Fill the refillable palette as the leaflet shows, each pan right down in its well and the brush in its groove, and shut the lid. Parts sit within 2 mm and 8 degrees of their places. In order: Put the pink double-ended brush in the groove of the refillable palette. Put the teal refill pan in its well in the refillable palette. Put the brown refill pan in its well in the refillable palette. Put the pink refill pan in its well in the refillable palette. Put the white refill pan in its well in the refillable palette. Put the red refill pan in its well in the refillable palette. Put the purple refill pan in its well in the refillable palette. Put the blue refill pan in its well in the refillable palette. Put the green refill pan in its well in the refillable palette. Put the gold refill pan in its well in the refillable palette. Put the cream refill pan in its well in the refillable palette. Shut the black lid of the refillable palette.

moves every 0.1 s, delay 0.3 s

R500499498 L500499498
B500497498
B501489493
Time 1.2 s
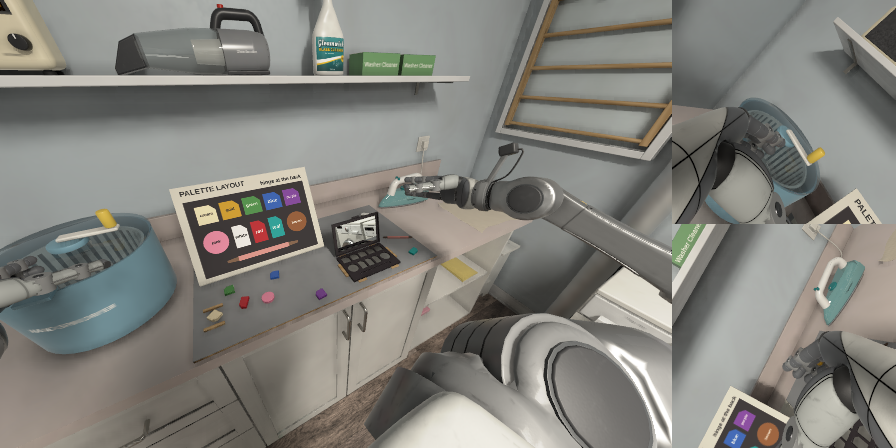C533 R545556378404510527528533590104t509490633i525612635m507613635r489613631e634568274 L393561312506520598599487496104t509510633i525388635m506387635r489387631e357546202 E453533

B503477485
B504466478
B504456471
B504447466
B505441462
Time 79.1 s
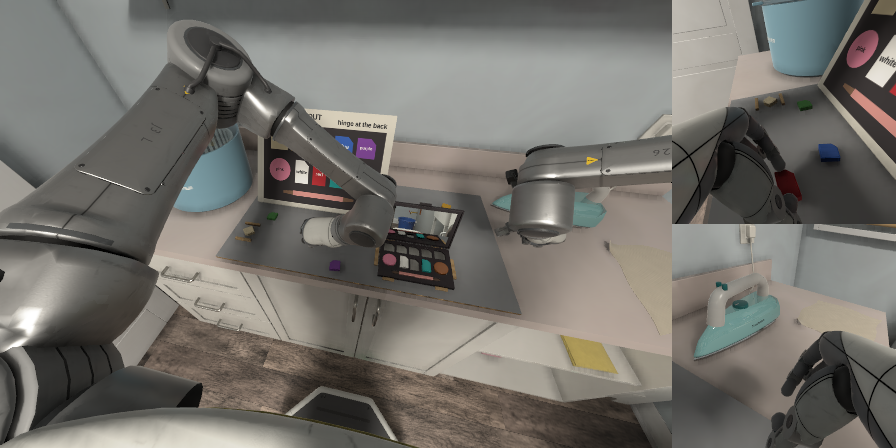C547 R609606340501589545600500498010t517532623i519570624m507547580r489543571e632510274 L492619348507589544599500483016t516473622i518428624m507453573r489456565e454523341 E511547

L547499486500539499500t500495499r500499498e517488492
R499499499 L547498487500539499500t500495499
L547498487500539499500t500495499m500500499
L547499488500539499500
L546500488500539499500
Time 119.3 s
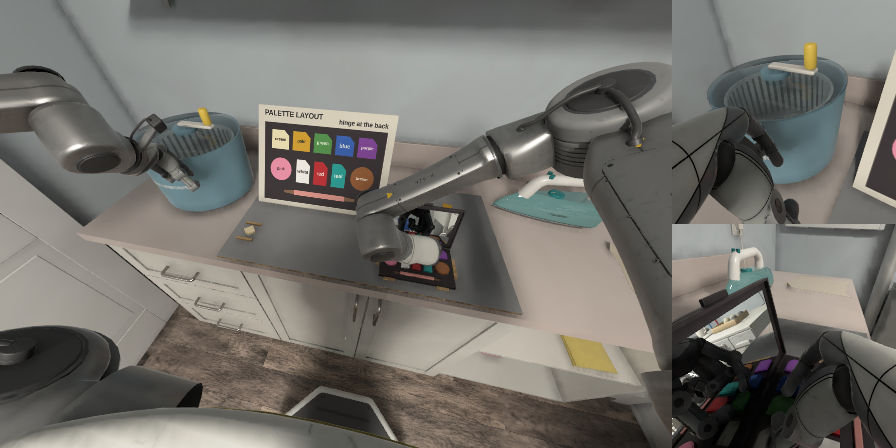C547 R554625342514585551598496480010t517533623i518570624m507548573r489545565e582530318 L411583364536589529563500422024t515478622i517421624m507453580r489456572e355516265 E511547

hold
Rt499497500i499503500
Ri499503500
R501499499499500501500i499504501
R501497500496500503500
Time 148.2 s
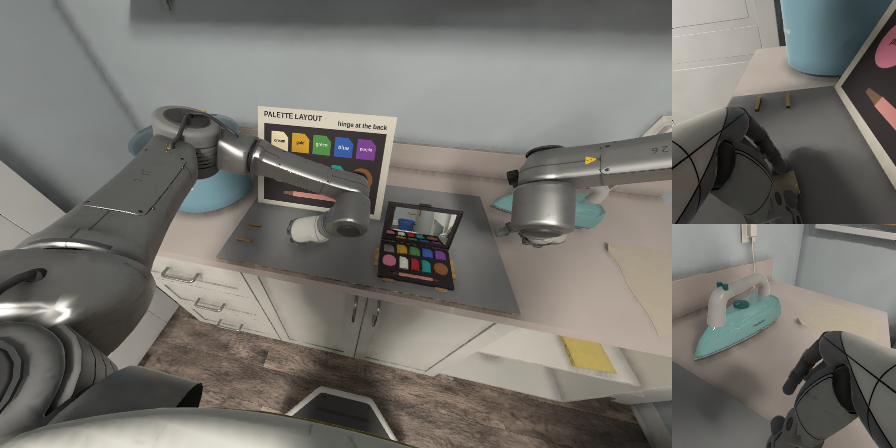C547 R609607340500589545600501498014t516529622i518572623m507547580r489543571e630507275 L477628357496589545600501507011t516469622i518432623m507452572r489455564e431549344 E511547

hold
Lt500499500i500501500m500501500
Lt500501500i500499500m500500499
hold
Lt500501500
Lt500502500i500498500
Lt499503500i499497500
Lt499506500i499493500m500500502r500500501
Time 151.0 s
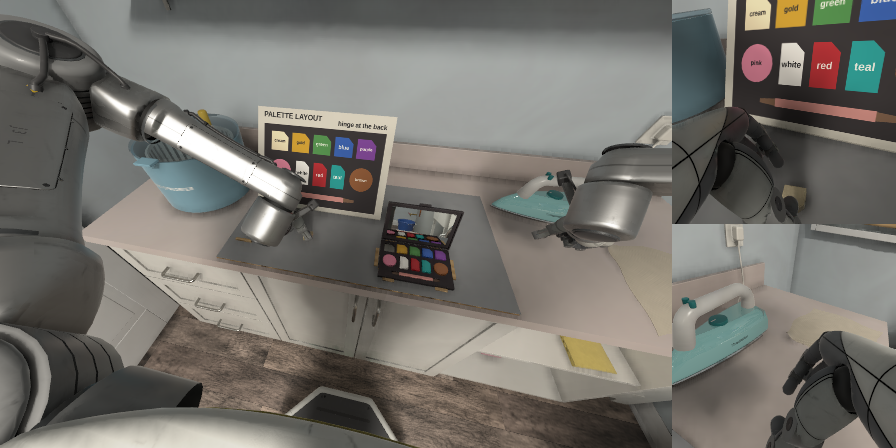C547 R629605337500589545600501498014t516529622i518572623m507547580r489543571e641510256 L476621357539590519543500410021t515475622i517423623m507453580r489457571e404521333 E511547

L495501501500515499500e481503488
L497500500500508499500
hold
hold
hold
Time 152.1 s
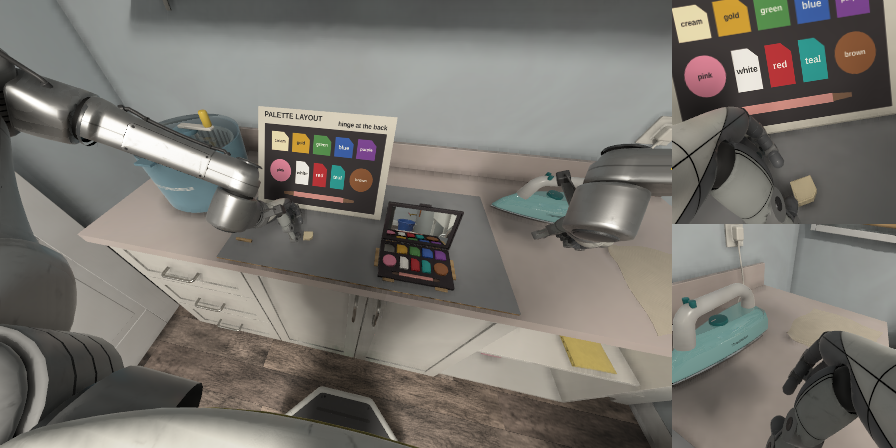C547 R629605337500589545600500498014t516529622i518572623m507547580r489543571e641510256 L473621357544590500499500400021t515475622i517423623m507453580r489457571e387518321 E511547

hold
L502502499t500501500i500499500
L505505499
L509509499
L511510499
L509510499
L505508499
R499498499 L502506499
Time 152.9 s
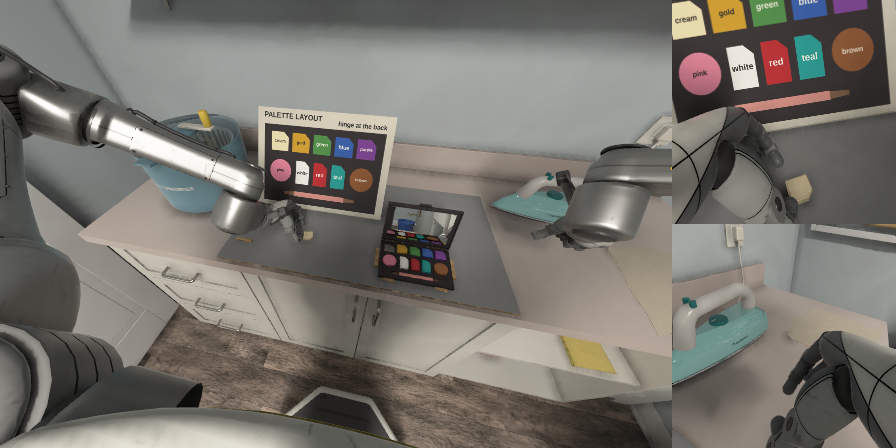C547 R629605337500589545600500498014t516529622i518572623m507547580r489543571e641510256 L475623357544590500499500400022t515476622i517423623m507453580r489457571e389520323 E511547

L501504499
hold
L500500499
hold
hold
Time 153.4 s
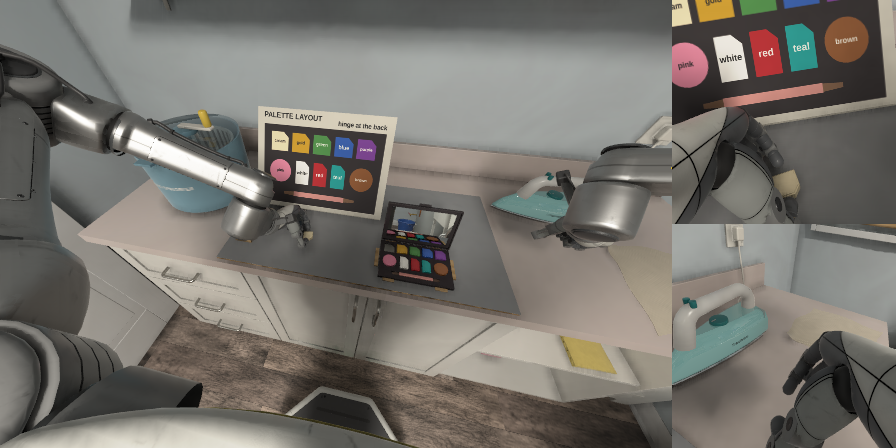C547 R629604337500589545600500498014t516529622i518572623m507547580r489543571e641510256 L478628357544590500499500400022t515476622i517422623m507453580r489457571e391525326 E511547

hold
hold
L498500499
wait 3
Lt500497500i500503500
Lt501495500i501505500
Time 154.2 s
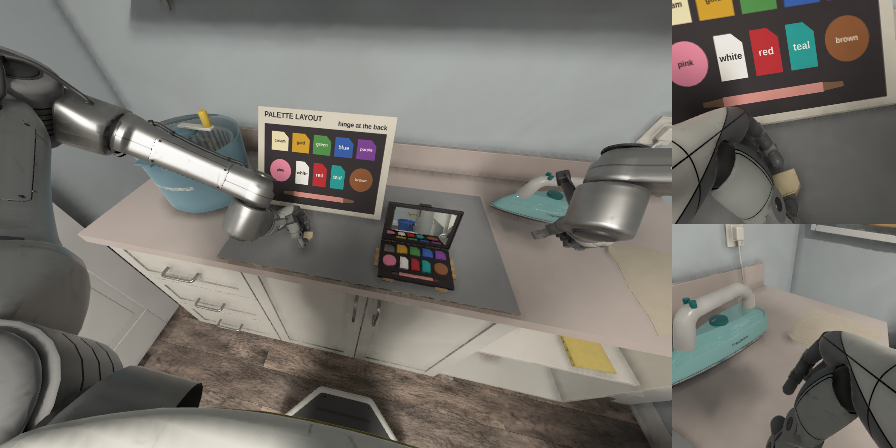C547 R629604337500589545600500498014t516529622i518572623m507547580r489543571e641510256 L478628357544590500499500400022t515476622i517422623m507453580r489457571e391525326 E511547

hold
Lt501496500i501505500
Lt501496500i500504500
Lt501496500i500504500
Lt501496500i500504500
Lt500501500i499500500
Lt500498499i500503499m500500499r500500499
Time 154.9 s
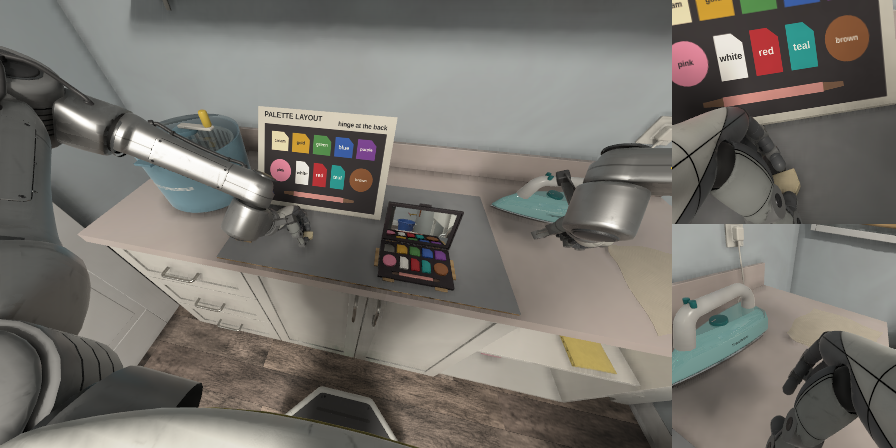C547 R629604337500589545600500498014t516529622i518572623m507547580r489543571e641510256 L478628357544590500499500400012t516469622i518430623m507453580r489457571e391525326 E511547

Lt500496499i501504498m500500496r500500497
L499498499
L499496499m500500497r500500497
L502492498500498500500i500503499m500500497r500500497
L507487497500494500500t500497499i500502499m500500497r500500497
L517485495500487500500r500499498
L529485493500479500500e541502524
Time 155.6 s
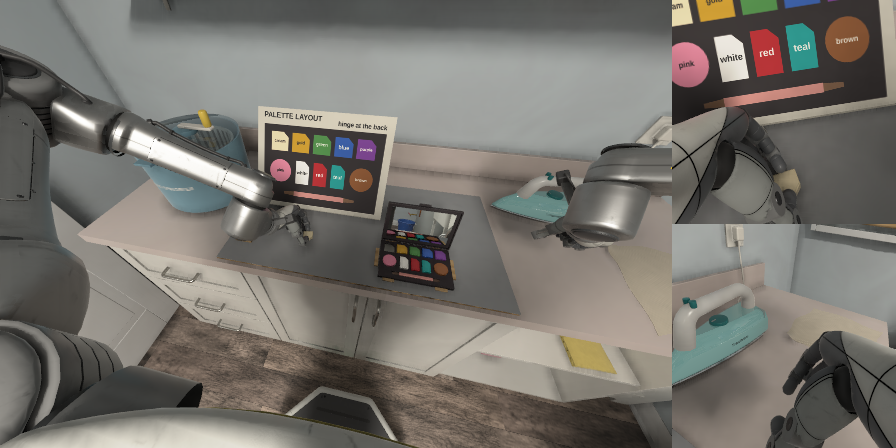C547 R629604337500589545600500498014t516529622i518572623m507547580r489543571e641510256 L477627357544590500499500400010t517469622i518431623m507453576r489457568e391524326 E511547

L542489490500471500500i500502500e567509536
L553492487500465500500i500503499e591519539
L560496484500462500500t500496499r500500499e606527534
L563499483500461501500i500504498m500500499r500499499
L564500483500461501500t500495499i501505499m500499498r500499498e609531509
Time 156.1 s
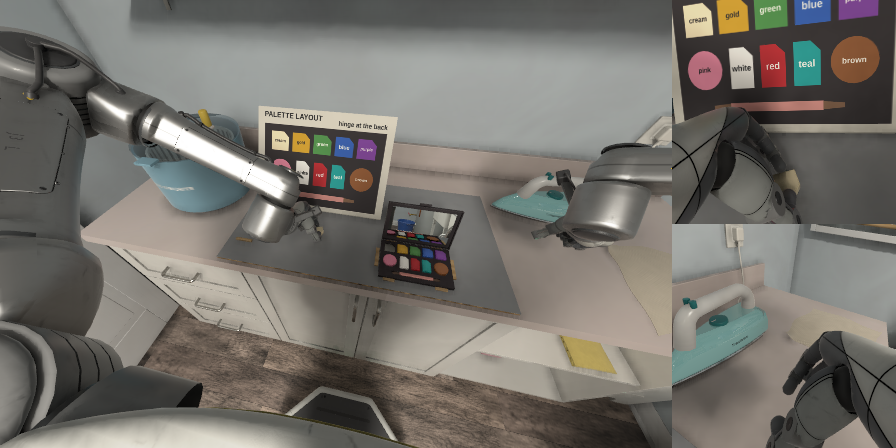C547 R629604337501589545600500498014t516529622i518572623m507547580r489543571e641510257 L488621355543590512527500404010t517468622i518431623m507453573r489456565e406524334 E511547

L564501482500461501500m500499497r500499498e608516494
L559502484501463500500t500495499e602500481
L551503486501468500500r500500499e585497475
L538503490500475500500e560498477
L524504493500483499500e539503483
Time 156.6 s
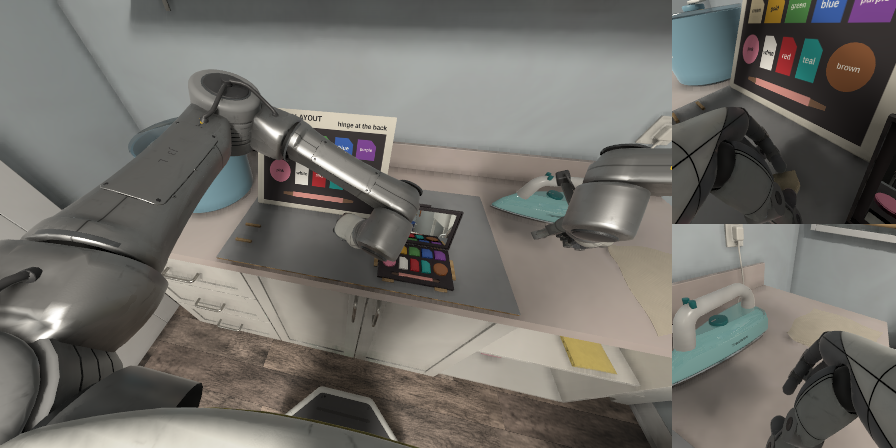C547 R628605336500589545600500498014t516529622i518572623m507547580r489543571e641510256 L518621348525590535582500442010t517468622i518431624m507452571r489455563e459537343 E511547

L512503497500491499500
L504502499500497499500
Lt500496499i500504498
Lt500498499i500503498m500500501r500500501
Lm500501502
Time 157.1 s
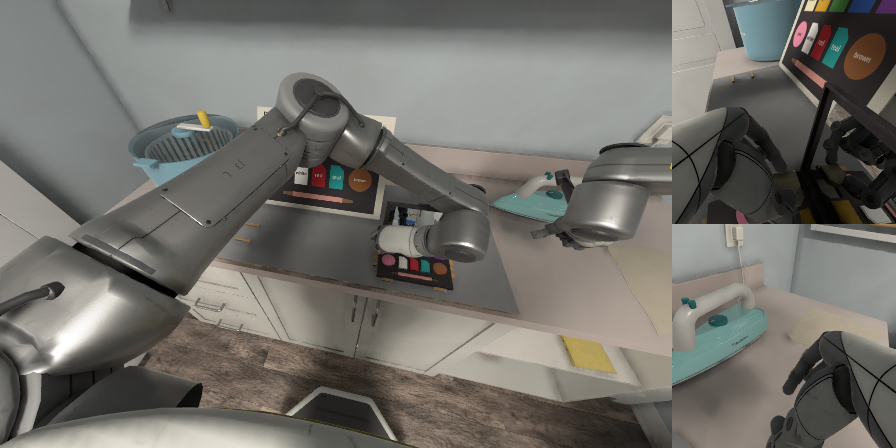C547 R628604337500589545600500498014t516529622i518572623m507547580r489543571e640510257 L535623345508590543598501480010t517468622i518431624m507452570r489455562e487537333 E511547

L500501499504498497500t500497499r500501502
L501504500511495491500i500502499m500501502
L501506500512495490500
L500506500507497494500
L498505499
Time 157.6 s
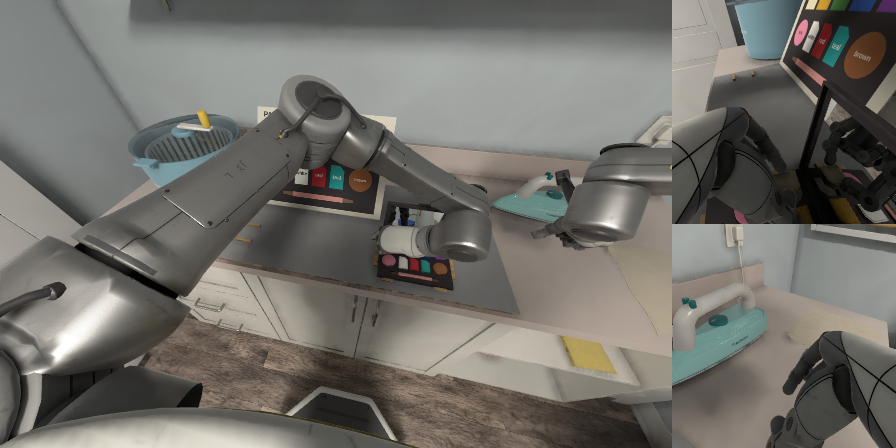C547 R628605337500589545600500498014t516529622i518572623m507547580r489543571e640510257 L536623345510589545598499481010t517468622i518431623m507453572r489455564e488537333 E511547

L495503497
L495501497500500501500
L497500498499500502500
L499500499499500504500
L500500500498500505500
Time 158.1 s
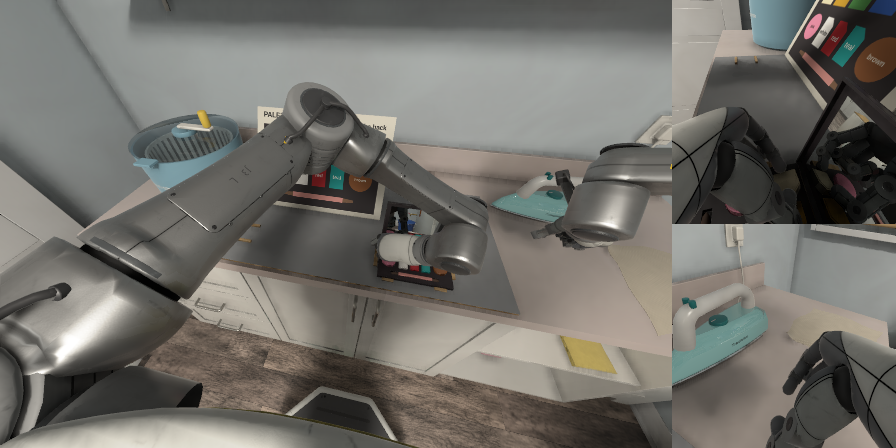C547 R628605337500589545600500498014t516529622i518572623m507547580r489543571e640510257 L536626345515582555599492485010t517468622i518431623m507453573r489455564e488539333 E511547

L500500500498500504500
L500500500499500502500
hold
Li500504499
Lt500496499m500499499
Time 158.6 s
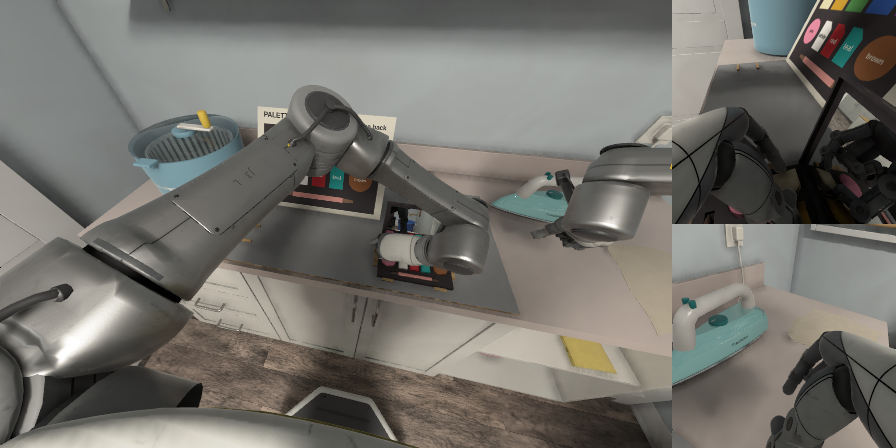C547 R628605337500589545600500498014t516529622i518572623m507547580r489543571e640510257 L536626345510584553599498485010t517468622i518430623m507453573r489455564e490539332 E511547

L499499499t501495499i501505499m500499498r500499499
L499497500r500499498
L499495500t500496499
L498493499t500497500i500503499
L497494498m500500501r500500501
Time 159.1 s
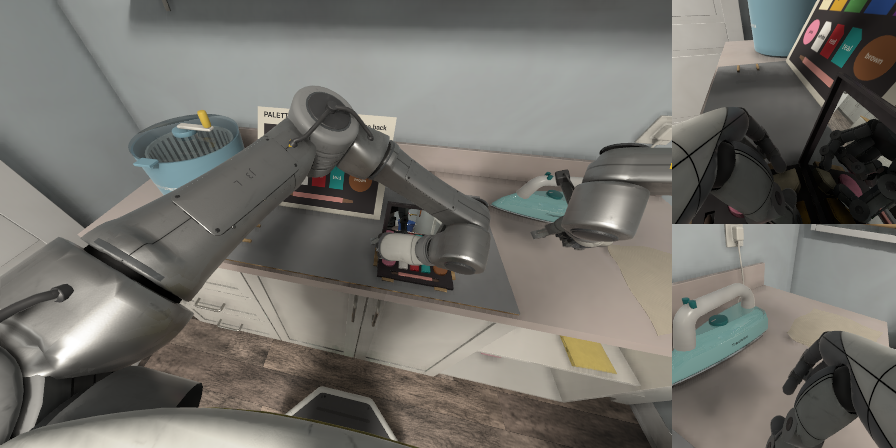C547 R628605337500589545600500498014t516529622i518572623m507547580r489543571e640510257 L536626345509584553599499485010t517468622i518430624m507452572r489455564e490539332 E511547

Lt500497499m500500502r500501502
hold
L499499499
hold
L500500499
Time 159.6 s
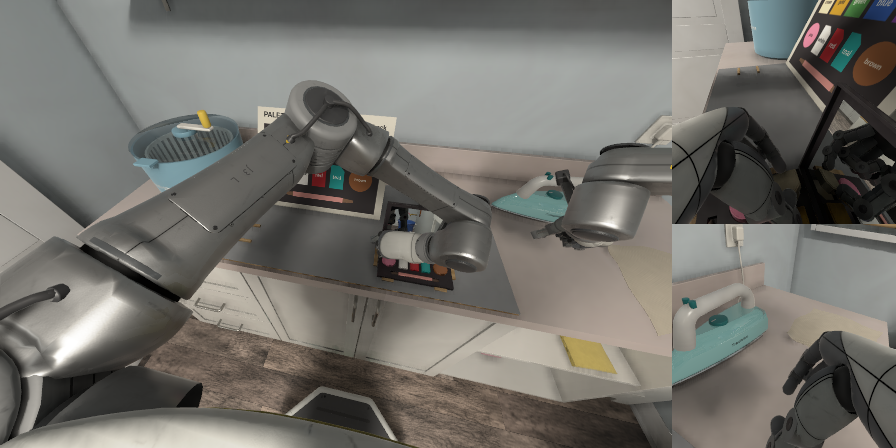C547 R628604337500589545600500498014t516529622i518572623m507547580r489543571e640510257 L536624345509584553599498485010t517468623i518431624m507452572r489455564e490538332 E511547

L502501499
L503502499
L502504499
L499504498
L495503496500501500500
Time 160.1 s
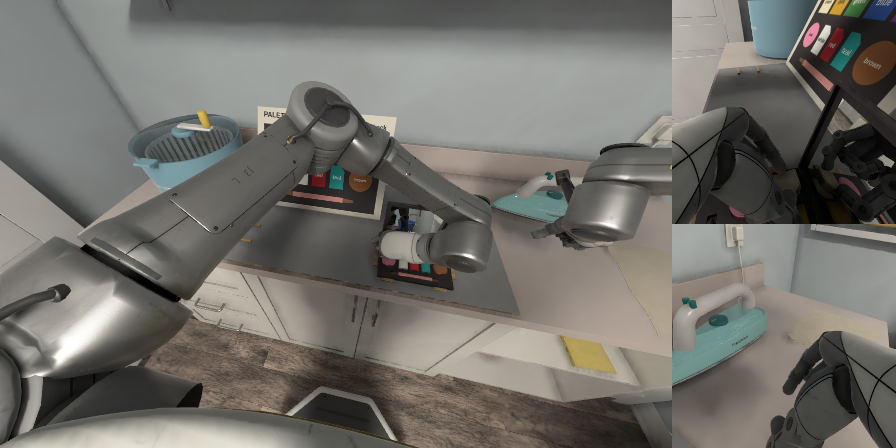C547 R628604337500589545600500498014t516529622i518572623m507547580r489543571e640510257 L536624345509584553599499485010t517468622i518431624m507452573r489455564e490538332 E511547

L494501496500501501500
L496500498500500502500
L500501499499500504500
L501501500498500505500
R499499499 L501502500498500505500t500497500i501504498
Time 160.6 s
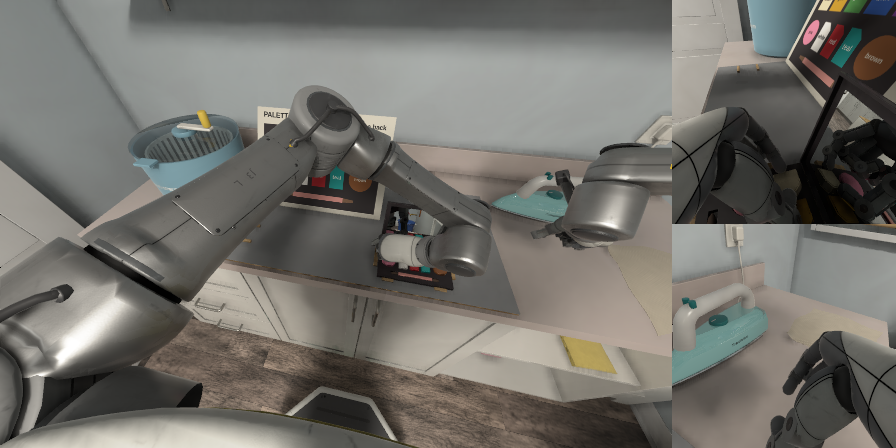C547 R628604337500589545600500498014t516529622i518572623m507547580r489543571e640510257 L536626344509584553599499484010t517468622i518431624m507452573r489455564e491539331 E511547

Lt500497500i501505498m500500499
L499502500t500497500i501506497r500499499
Lt500497500i501507497m500500498r500499498
Lt500497500m500500498
L499500500499500499500t500497500
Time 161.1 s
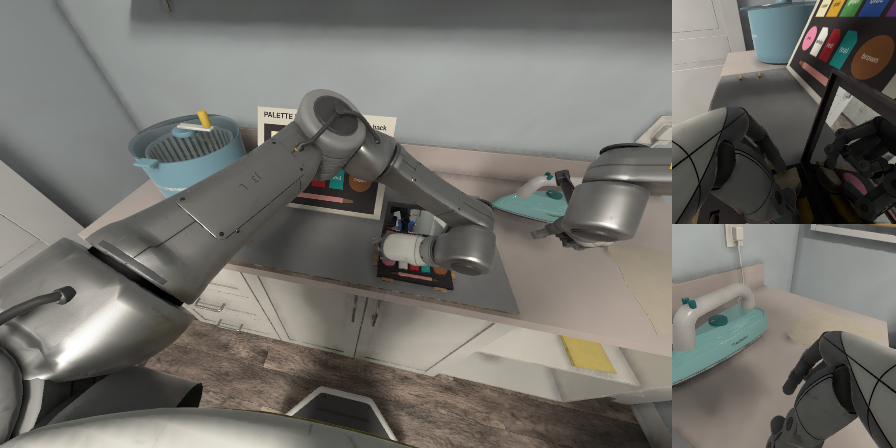C547 R628605337500589545600500498014t516529622i518572623m507547580r489543571e640510257 L536626344504586551599505485010t517467621i518429624m507452573r489455564e493540331 E511547

L499497500496500497500t500497500r500500499
L499495501496500494500
L499495501499499492500i501505498
L499496500501499493500t500498500i501504499m500500501r500500501
Lm500500502r500500502
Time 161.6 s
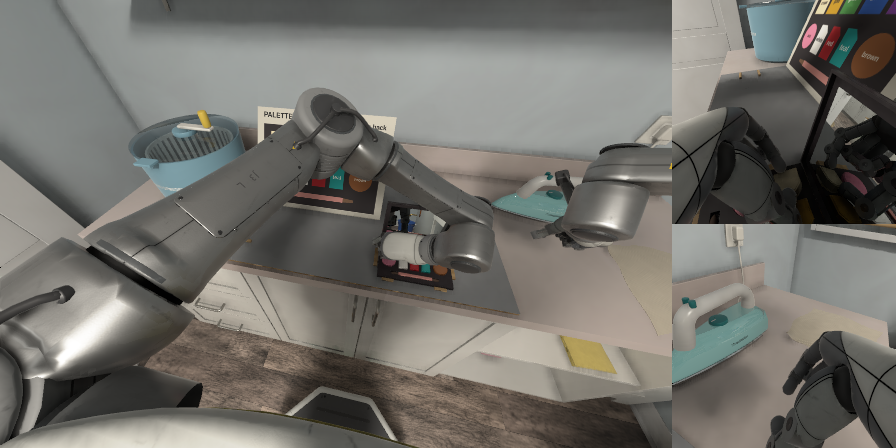C547 R628605337500589545600501498014t516529622i518572623m507547580r489543571e640510257 L536626344505587549599503485010t517468622i518430624m507452570r489455562e491540331 E511547

Lt500497499i500503499r500501502
L499499499r500501502
hold
hold
hold
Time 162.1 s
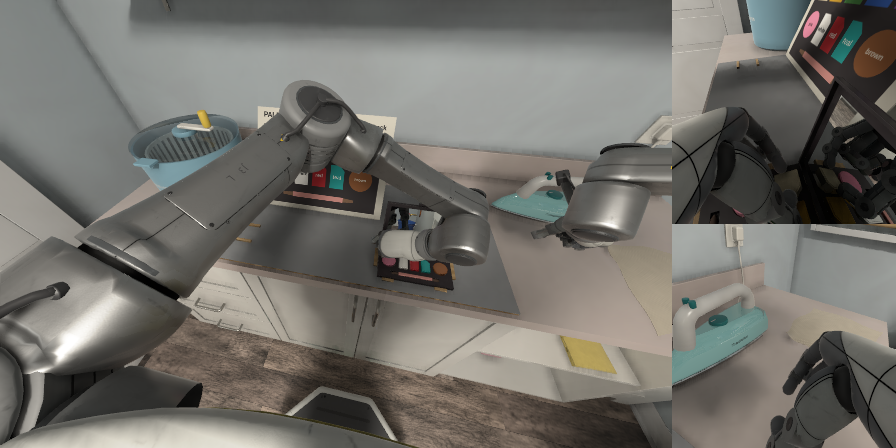C547 R628604337500589545600500498014t516529622i518572623m507547580r489543571e640510257 L537624345512587548599494485011t516469623i518431624m507452572r489455564e488538333 E511547

L498499500m500501501
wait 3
L498501499499500497500
L497503499499500494500
L495503498499500495500
L495501497
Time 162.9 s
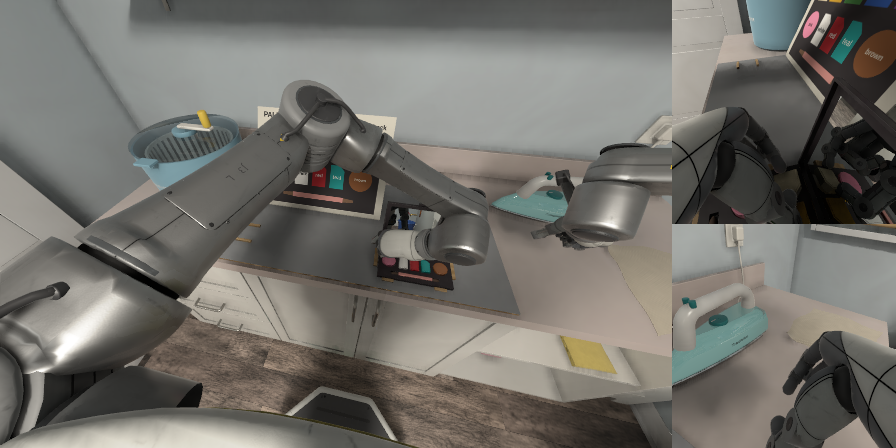C547 R628605337500589545600500498014t516529622i518572623m507547580r489543571e640510256 L536624345512587548599494485010t517468622i518431624m507453573r489456565e487538333 E511547

L496501497
L498501499
L498501499499500500500
hold
L498500499
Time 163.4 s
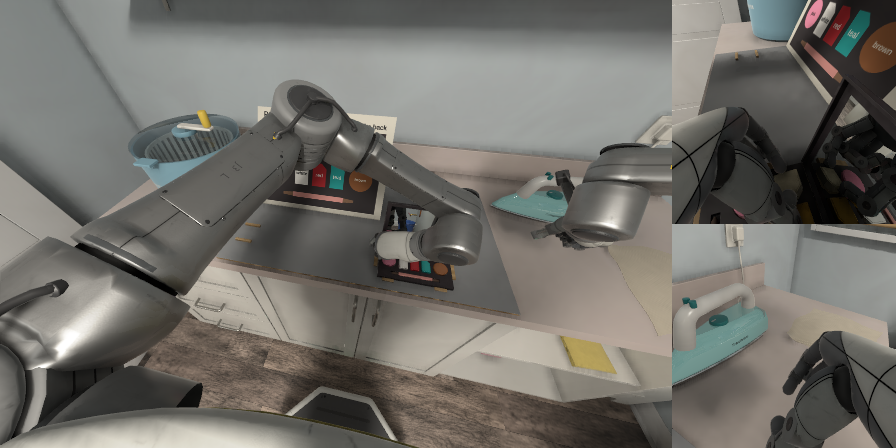C547 R628604337500589545600500498014t516529622i518572623m507547580r489543571e640510256 L535626344517586547598488485010t516469622i518431623m507453573r489456565e484538335 E511547

hold
hold
Lt500495499
Lt500496499
Lt500499500i500501500
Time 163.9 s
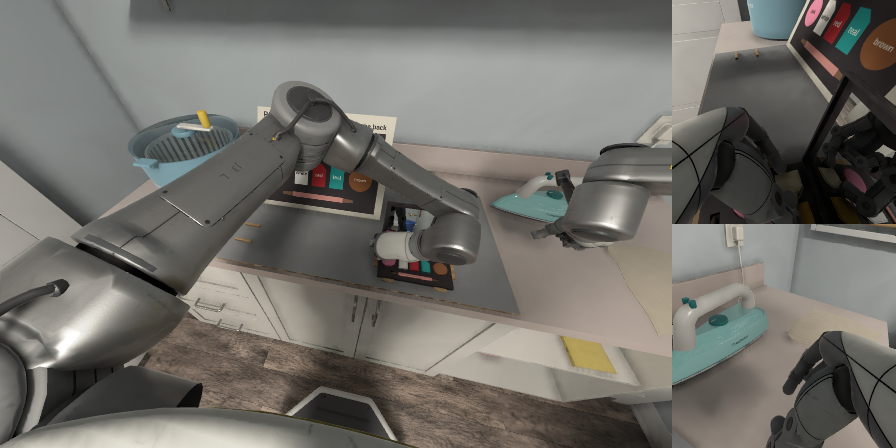C547 R628605337500589545600500498014t516529622i518572623m507547580r489543571e640510256 L535626344517587546598488486011t516469622i518432623m507453573r489456565e484539335 E511547

Lt500501500i500499500
hold
Lt500501500i500498500
Lt500502500i500498500
L500499500500500501500
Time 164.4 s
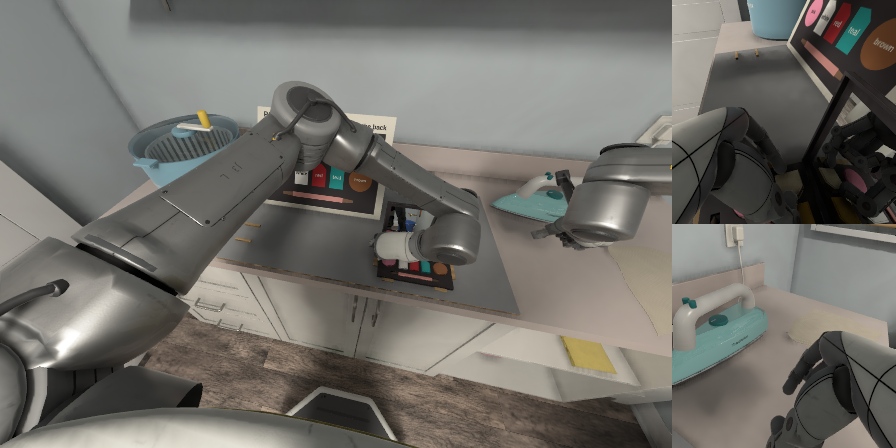C547 R628605337500589545600500498014t516529622i518572623m507547580r489543571e640510256 L535626344517587546598488485011t516470623i518432623m507453573r489456565e484539335 E511547

L500497500499503507500
L500494499498507512500
L499491499498509509500
L497489499499510504500t500499500i499499500m500500503r500501503
L494489499500515500500m500500505r500501505
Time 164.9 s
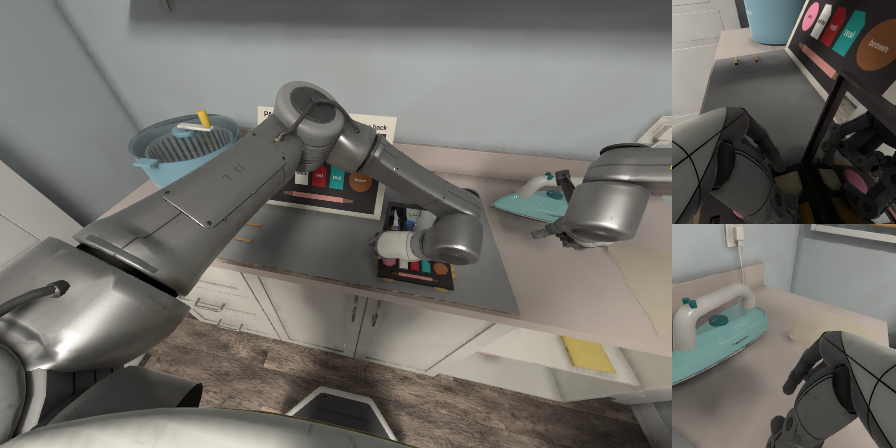C547 R628604337500589545600500498014t516529622i518572623m507547580r489543571e641510256 L535626344513588545598494483014t516472622i518429623m507453573r489456565e485539334 E511547

L492490498501522500500i500499500m500500506r500501505
L491491498501530500500
L490492497500534500500r500500502
L488489497500536500500
L487486497500537500500m500500501
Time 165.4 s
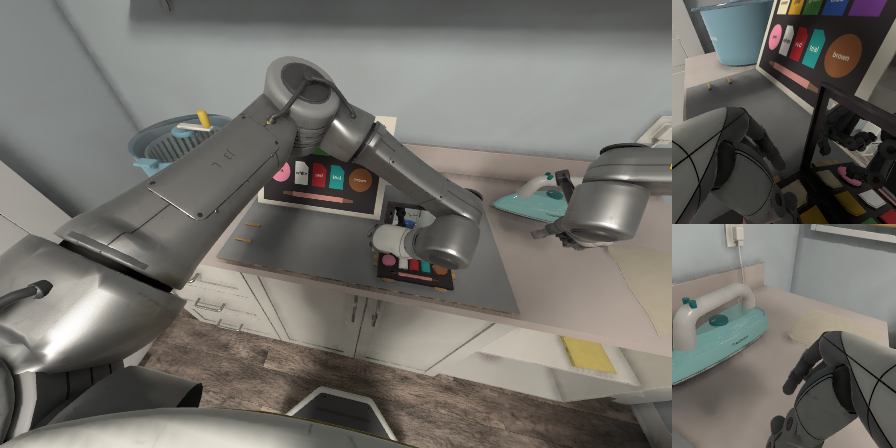C547 R628604337500589545600500498014t516529622i518572623m507547580r489543571e640510256 L534621344520589540590500456014t516471622i518428623m507453579r489457570e483532334 E511547

L486483498500537499500
L485480498500537499500
L485479497500537500500
L485478497500537500500
L487480497500533499500e445475492
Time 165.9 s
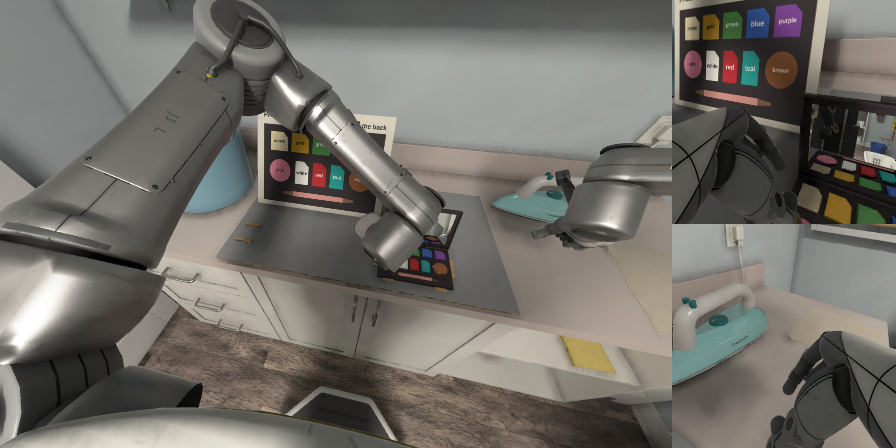C547 R628605337500589545600501498014t516529622i518572623m507547580r489543571e640510256 L529615342540589520544500410014t516471622i518428623m507453580r489457571e466517337 E511547

L488483498499528499500e453479490
L491488499499521499500e467485491
L494491500500514499500e479491494
L497495500500507500500e490496497
Le497499499
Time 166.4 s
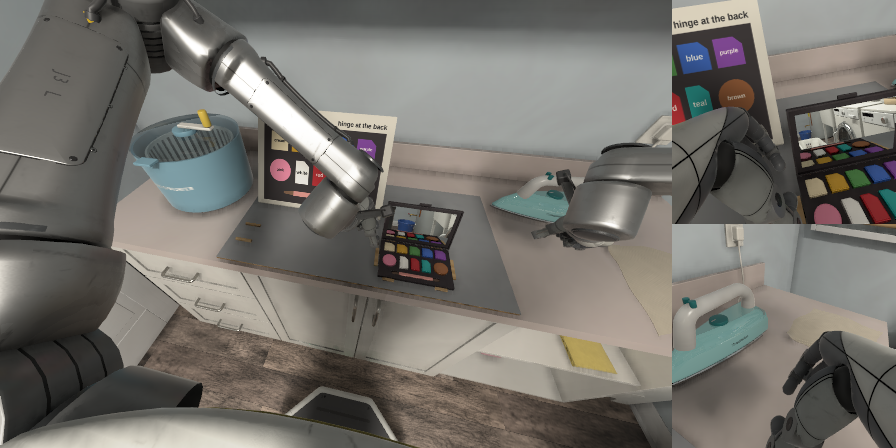C547 R628604337500589545600500498014t516529622i518572623m507547580r489543571e641510256 L524606340545589495488500401014t516471622i518428623m507453580r489457571e440503334 E511547

hold
hold
L501493502t500502500i500498500
L504486505t499505500i499495500
L511476511t499508500i499492500
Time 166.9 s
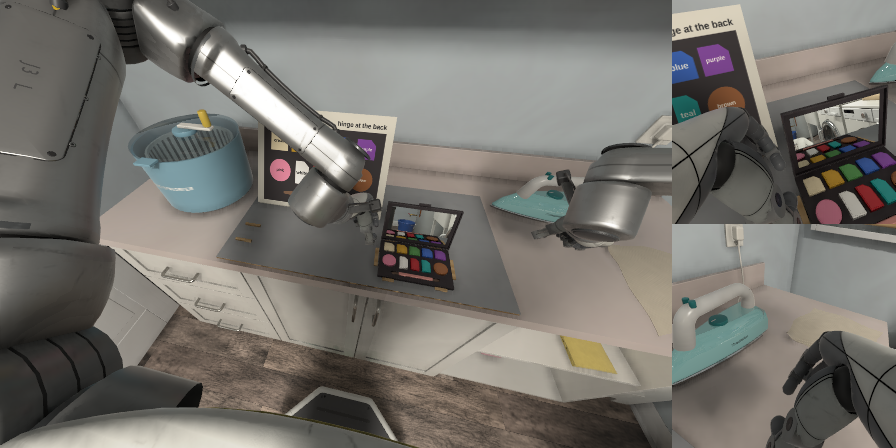C547 R628604337500589545600501498014t516529622i518572623m507547580r489543571e641510256 L523604340544589490479500402014t516471622i518428623m507453580r489457571e434500332 E511547

L517471516t499508500i499492500
L523472522500499499500e518478488
L526479526
L521490521
L513501514
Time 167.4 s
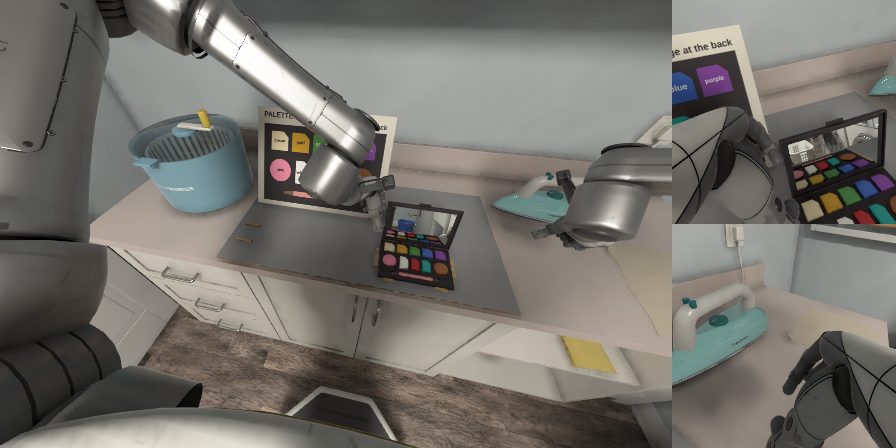C547 R629604337500589545600500498014t516529622i518572623m507547580r489543571e641510256 L528595345544589490479500402026t515479623i517420623m507453580r489457571e436493329 E511547

L510509511
L511514512
L511519511
L508521508
L503522503
